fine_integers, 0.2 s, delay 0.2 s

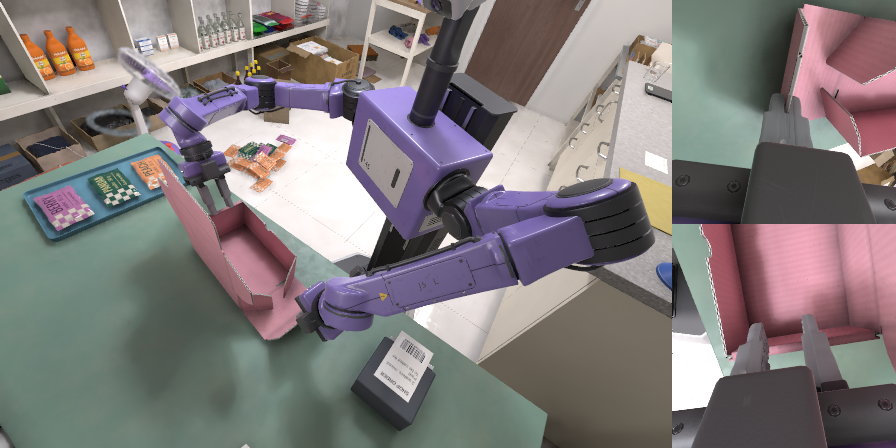R 530 -83 920, -13 47 -87, 96 27 0, 32. L 447 246 879, 12 -39 -91, 25 -88 41, 2. Base. Camera 599 493 1502, -40 -54 -74, -88 46 14
52979,-8277,91963,-16344,-21534,-4196,3214,44664,24623,87904,26968,3765,850,189,0,0,0

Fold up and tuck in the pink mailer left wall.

50240,3085,92725,-16561,-22130,-3738,3214,44585,24641,87882,26986,3781,836,0,-13,0,-5
